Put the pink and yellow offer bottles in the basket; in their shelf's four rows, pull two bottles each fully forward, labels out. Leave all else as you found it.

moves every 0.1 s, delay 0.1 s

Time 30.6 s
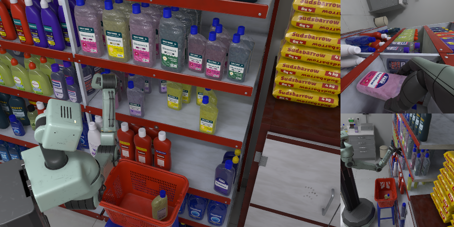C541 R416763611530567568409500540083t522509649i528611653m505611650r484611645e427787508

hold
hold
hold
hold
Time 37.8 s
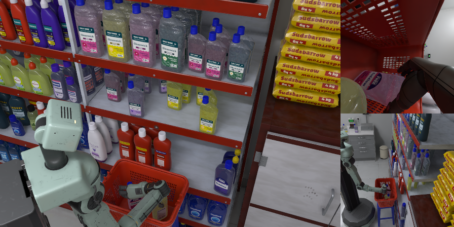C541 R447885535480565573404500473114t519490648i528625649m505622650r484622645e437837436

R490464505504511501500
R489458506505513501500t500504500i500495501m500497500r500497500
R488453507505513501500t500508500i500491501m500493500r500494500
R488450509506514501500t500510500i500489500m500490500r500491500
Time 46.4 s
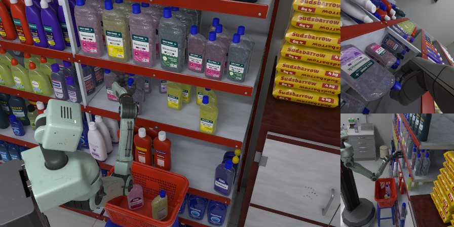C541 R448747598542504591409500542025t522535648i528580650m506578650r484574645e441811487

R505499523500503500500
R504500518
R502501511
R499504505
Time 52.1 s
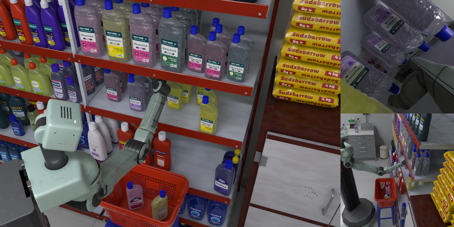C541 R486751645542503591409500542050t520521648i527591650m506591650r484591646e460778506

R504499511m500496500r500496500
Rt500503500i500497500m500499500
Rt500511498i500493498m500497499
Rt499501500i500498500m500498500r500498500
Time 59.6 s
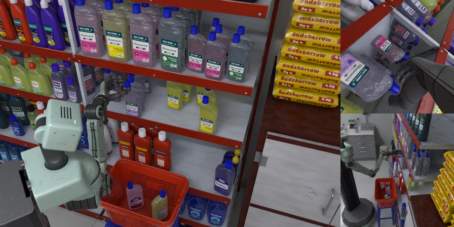C541 R439751593579503561439500579052t519520648i528592650m505591650r484592646e418814486

R514497473500494500500
R526497477500495500500
R534498482500495500500
R542498491501495499500
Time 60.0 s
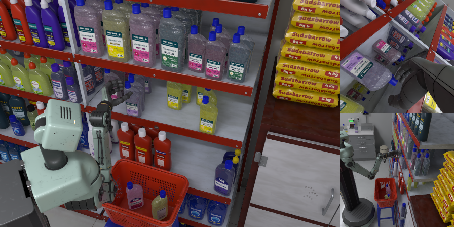C541 R444749582573503569431500573052t519520648i528592650m505591650r484592646e424818481

R547498500502494498500
R547500508503494497500
R546501514504496497500
R544501523504498496500
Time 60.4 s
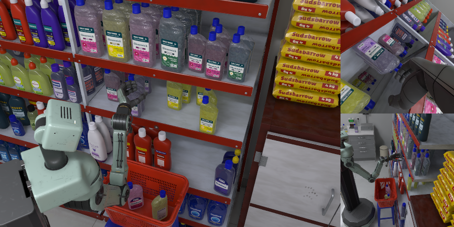C541 R463749582566499575425500566052t519520648i528592650m505591650r484592646e439819478

R543502530505500496500
R539503535504502497500
R534504536503504497500
R525503530502504498500
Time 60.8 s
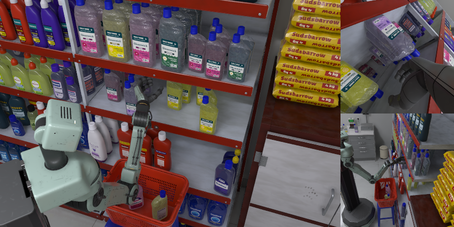C541 R482749594566491575425500566052t519520648i528592650m505591650r484592646e448816480

R516502521501503499500
R508500510
hold
hold
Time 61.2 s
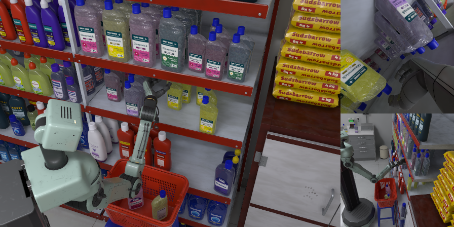C541 R491750604569488572428500569052t519520648i528592650m505591650r484592646e451811484

hold
hold
hold
R505502507499500501500
R511503513498501502500
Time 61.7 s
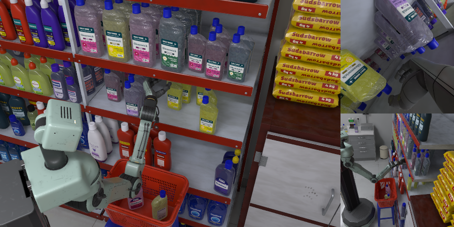C541 R491750604569488572428500569052t519520648i528592650m505591650r484592646e451811484

R515503518498501502500
R515502519498501502500t500502500i500498499m500497499r500498500
R513501516t500505500i500494499m500494499r500495500
R510500512i500495500r500495500
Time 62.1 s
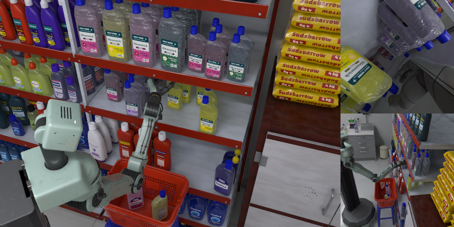C541 R497751611570492571429500570051t519521648i528591650m505591650r484592646e453806488

R506500506t500504500r500496500
R502500501t500503500
Rt501513498i499494499m501497499
Rt500501500i500497500m500498500r500498500
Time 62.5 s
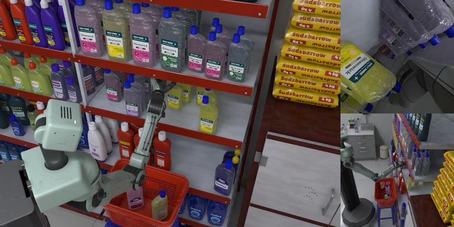C541 R500752614570493571429500570041t520526648i528586650m505586649r484587646e455804490

Rt500502500i500495500m500495500r500494500
Rt499501501i500494501m500493501r500491500
Rt500507500i500496500r500495500
Rt500505501i500501500r500495500
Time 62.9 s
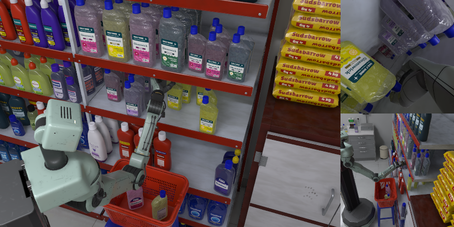C541 R500751614570493571429500570032t520530648i527581650m505581650r484581646e455804490

Rt500505499i500494499m500498499r500494500
Rt501518494i499485496m500494497
Rt503531488i499478493m500490495
R500499500t504535486i499477492m501489495
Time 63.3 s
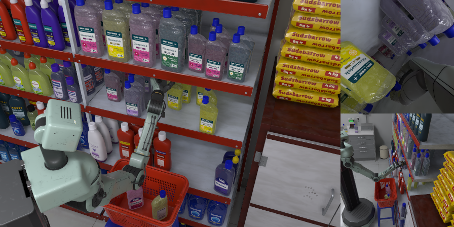C541 R500751614570493571429500570027t520533649i527579650m505579650r484574646e455804490

R500495500i500476492m501488496
R500491500r500499500
R500488499500500500500
R499488498
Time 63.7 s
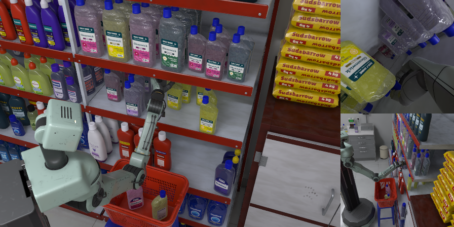C541 R500750615570493571429500570024t521535648i528579650m506578650r484573646e455803491

R500491498t500532487
R500495499
Rt499531489i498476492
hold
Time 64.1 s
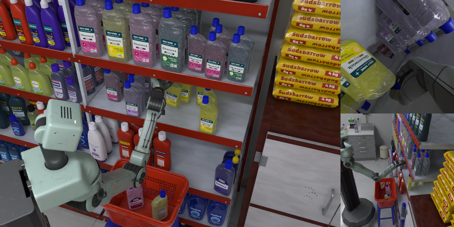C541 R500747614570493571429500570024t523535648i528580651m506578650r484572645e456802492

hold
Rt499530489i500477492m500490496
R499497498t498529489
Rt498528490i500478493m500491496
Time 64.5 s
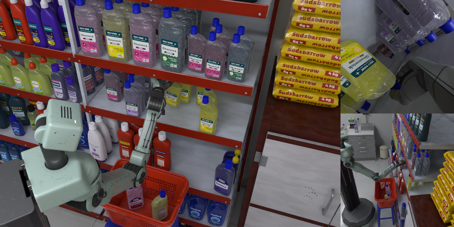C541 R500747615570493571429500570024t522535648i527580650m505577650r484572645e456802492

hold
hold
R500498485500498499500
R501498470500495499500
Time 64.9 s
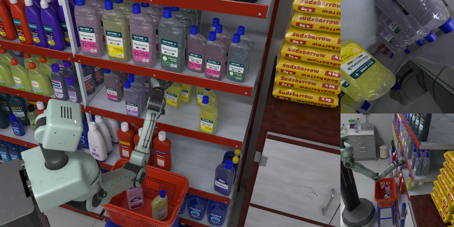C541 R500747614570493571429500570025t522535648i528579650m505578650r484572645e456802492

R505498457500493500500
R508497451500492500500t498529489m501490496
R507498458500493500500
R504500471500495500500
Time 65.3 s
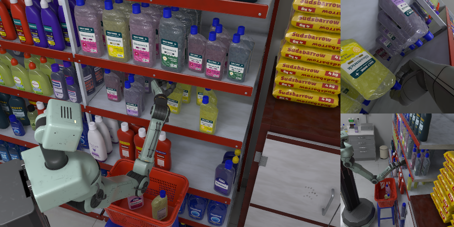C541 R501747598563493578422500563025t522535648i528579651m505578650r484572646e460809483

R501505486500497500500t499530489i498477492m500489496
R498510497t499523493i499483495m500491497
R495511502t499508498i500494499m500497499
R493507503t500499500i501500500m501500500
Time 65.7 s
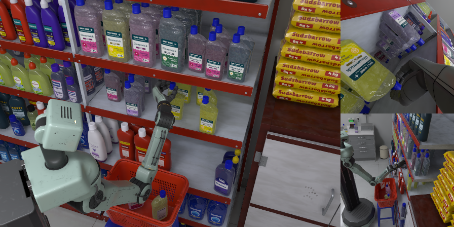C541 R501750590559493581419500559025t521535648i527579650m505578650r484572645e462812477

R495503501i500501500m500501500r500501500
Rr500502500
Rt500500499i500501500m500501500
Rt500498500i500503500m500503500r500504500
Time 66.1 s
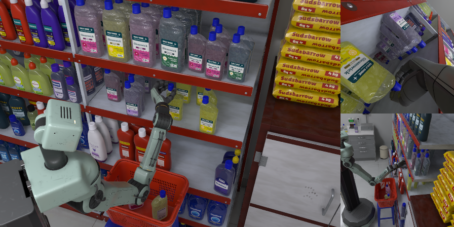C541 R499751591559493580419500559029t520532648i528581651m506580650r484573646e460813477

Rt500494500i500507499m500507499r500508500
Rt499490500i500509499m500509499r500513500
Rt499490501i499508500m500509500r500513500
Ri499505500r500511500
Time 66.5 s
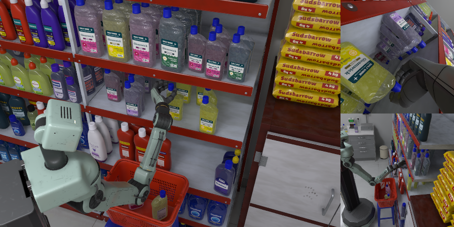C541 R499751591559493581419500559040t520527648i528587650m506586650r484581646e460813477

hold
Rm499501500
hold
hold
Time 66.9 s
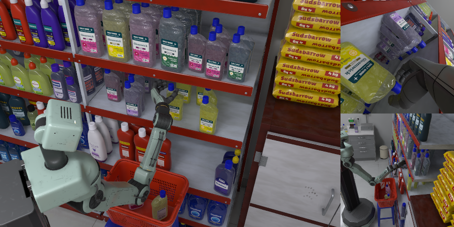C541 R499752591559493581419500559053t519520649i527592650m505592650r484592646e460813477

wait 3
R500500501
R500501501
R500501501
hold
hold
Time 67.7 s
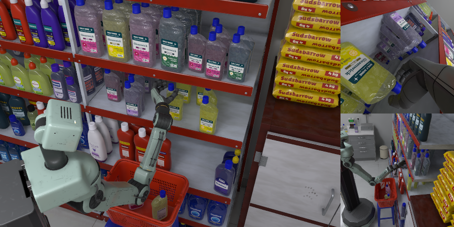C541 R499752591559493581419500559053t519520649i527592650m505592650r484592646e460813477

hold
R494499496500502500500
R486499493500504500500
R481498492500506500500
R478497493500506500500
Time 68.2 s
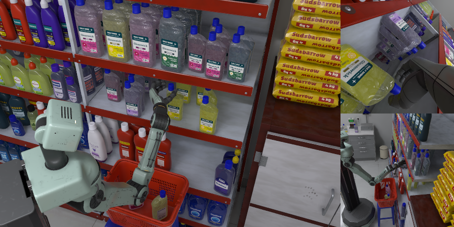C541 R497752590561493579421500561053t519520649i527592650m505592650r484592646e457815477

R477498498499506501500
R478499504499507501500
R482500515499507501500
R487501525499506501500
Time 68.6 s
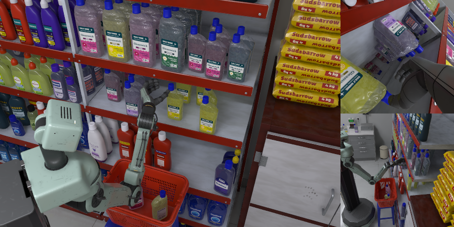C541 R487751589569495572428500569053t519520649i527592650m505592650r484592646e449817478

R494500533498506502500
R501500537498507502500
R508499539498508502500
R515498539498509502500
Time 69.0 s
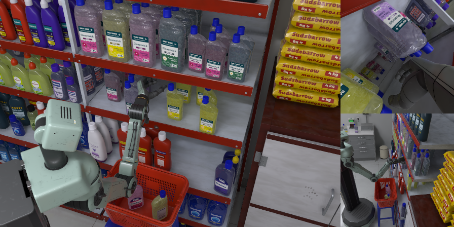C541 R485751602576498565435500576053t519520649i527592650m505592650r484592646e445811487

R524498538499509502500
R530499535499509502500
R528500526499507501500
R522500516500504501500
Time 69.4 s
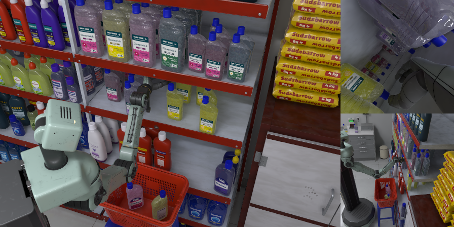C541 R495751619585502553447500585053t519520649i527592650m505592650r484592646e445799498

R512500507500502501500
hold
hold
R508501505500502500500
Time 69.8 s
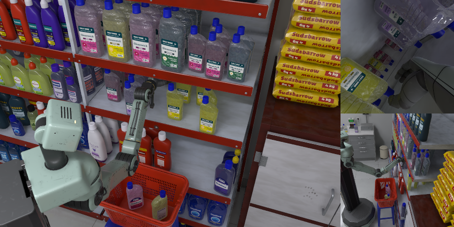C541 R501751623587503549451500587053t519520649i527592650m505592650r484592646e447794501

R516501510500504500500
R520501512500504500500
R521501511500504500500t500503500i500498500m500498500r500498500
R519500509t500506500i500495500m500495500r500495500
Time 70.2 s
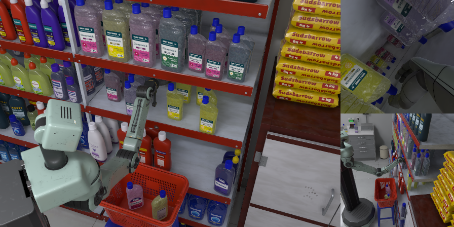C541 R506751626589503545455500589053t519520649i527592650m505592650r484592646e449790503

R515500507500501500500i500495500m500495500r500495500
R508499503t500502500i500499500m500499500r500496500
Rt501509498i500495499m500497499
Rt500501500i500498500m500498500
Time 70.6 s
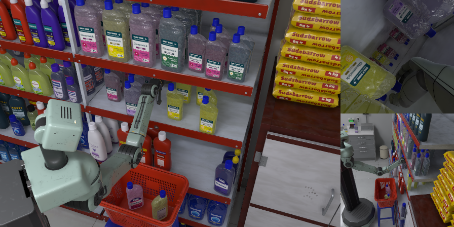C541 R513751629591503542458500591043t519525649i527587650m505587650r484587646e452785505

R500500500t500506499i500496500m500497500r500497500
Rt499498500i500501500m500499500r500498500
Rt500503500i500497500m500497500r500495500
Rt500505500i500494500m500494500r500495500
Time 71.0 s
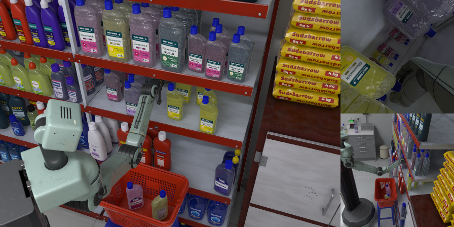C541 R513751629590503543457500590035t520530648i527584650m505585650r484585646e452785505

Rt500509500i500490500m500490500r500495500
Rt500507498i500496499m500498499
Rt502519494i500490497m501497498r500498500
Rt503533487i499484494m501494496
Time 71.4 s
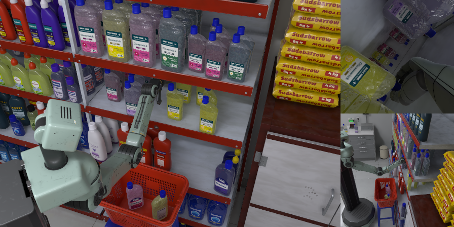C541 R513751630590503543457500590027t520533649i527580650m505579650r484579646e452785505

R500499500t504532488i499482494m501491497
R499494500t504532488i499479493m500489496r500498500
R499489500
R499489499t503531488
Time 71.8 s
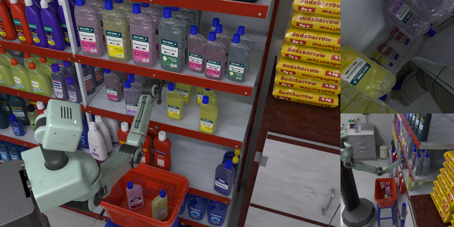C541 R513751630590503542457500591025t520537647i527581650m506580649r484578646e452784506

Ri500478493
R500496498
hold
Rt499532488m501491497
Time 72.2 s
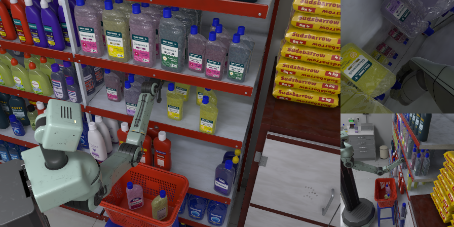C541 R513749630590503543457500590024t523537648i527581650m505579649r484576645e452783506

hold
R499497499
hold
hold
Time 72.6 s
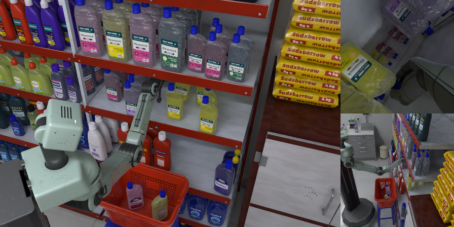C541 R513749630590503543457500590024t522537648i527581650m506580650r484576645e452783506

hold
R490498490500496500500
R479498480500492500500
R469498476500492500500
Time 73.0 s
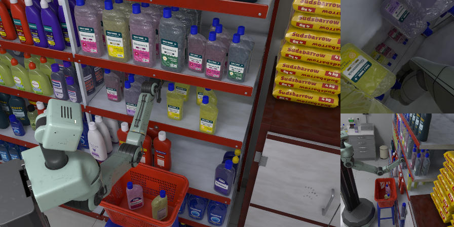C541 R511748628589504545455500589024t522537648i527581650m506580649r484576645e452785505

R461497476500494500500
R456498477500494499500t499531487m500490496
R456499477500494499500
R463499474500493500500
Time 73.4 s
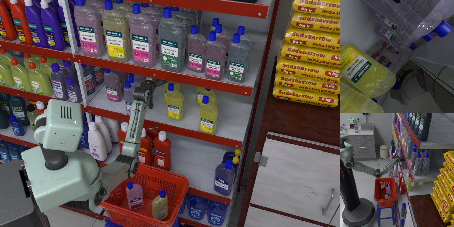C541 R495748619584503555445500584024t522537648i528581650m506580650r484576645e446797499

R471498471500493500500
R479497472500494500500
R484498476500496500500
R487499478
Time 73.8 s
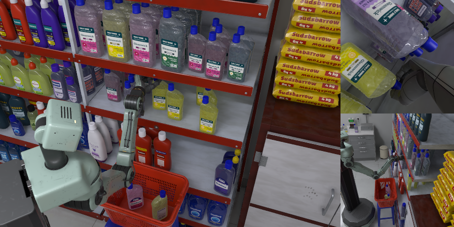C541 R481748607577503563437500577024t521537648i527581650m506580650r484576645e442806493

R488499479
R490498478500503500500
R493499476500505500500t498531488m500489496
R496499477500507500500
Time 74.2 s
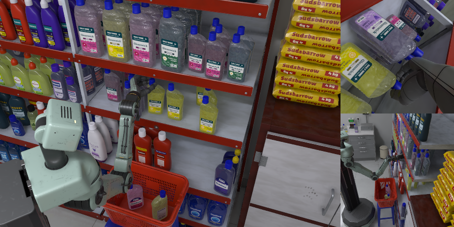C541 R475748598577503563437500577024t521537648i527581650m506580650r484576645e440810489

R499499480500508500500
R505498483500508500500
R509498486500506500500
R513499488500505500500
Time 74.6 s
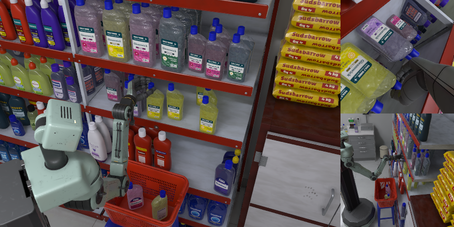C541 R475748589584504555445500584024t520537648i527581650m505580650r484576645e436813486

R517499489
R518499491500502499500
R519498492
R518498493
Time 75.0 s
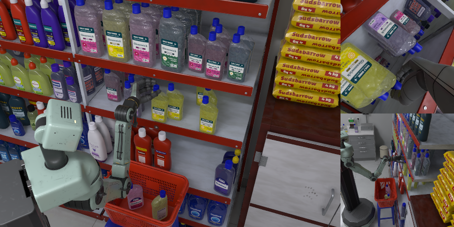C541 R482748584586504550450500586025t520537648i527581650m505580650r484576645e439814485

R518498493500501500500
R517499493
R516498493
R515499494
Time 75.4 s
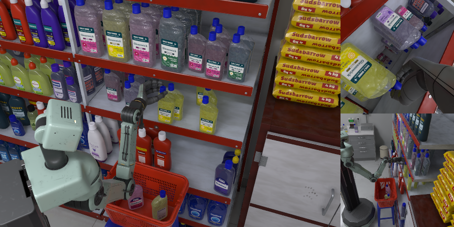C541 R491748581587504549451500587025t520537648i527581650m505580650r484576645e443814483

R514499495
R509502496
R503506498t499523492i500483495m501492497
R496507501t499508498i500494499m500497499
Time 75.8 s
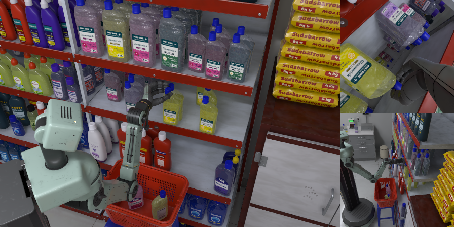C541 R496749579587504549451500587025t520537648i527581650m505580650r484576645e447815482

R492506503500499500500t500499500i500501500m500501500
Rr500501500
R499502500500500500500i500501500m500501500r500502500
Rt500500499i500501500m500501500
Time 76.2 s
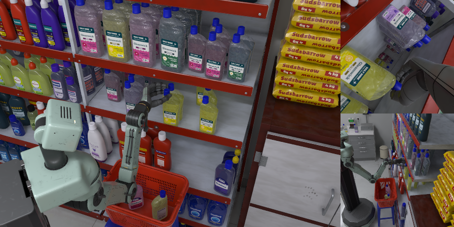C541 R494751580586503550450500587029t520534648i528582650m505582650r484577645e445816480

Rt500498500i500503500m500503500r500504500
Rt500491500i500507500m500507500r500509500
Rt500486501i500510500m500509500r500512500
Rr500511500
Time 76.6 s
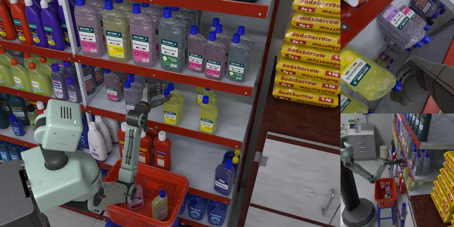C541 R495752580587503550450500587035t520532648i528586650m505585650r484581646e445816480

R500499500t500494501i500504500
Ri499500500
Ri500498500
hold
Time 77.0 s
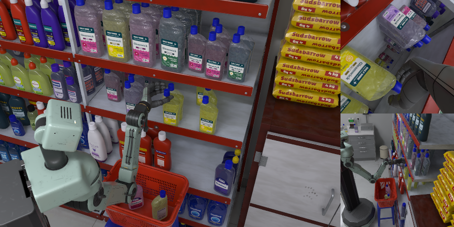C541 R495752580587503550450500587052t520520649i527593650m505592650r484592646e445816480

Ri500499500
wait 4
R500501500
hold
hold
hold
R496499495500499500500
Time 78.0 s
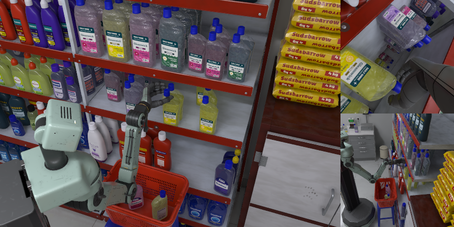C541 R495752580587503550450500587052t520521649i527592650m505592650r484592646e445816480

R492498489501497499500
R489497483501496499500
R489497479500496500500
R494498477499496500500
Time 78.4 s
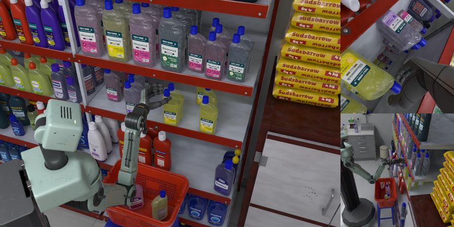C541 R491751576585502553447500585052t520521649i527592650m505592650r484592646e445818478

R502499477499496501500
R512500478499496502500
R521500480499495502500
R531499482499495501500
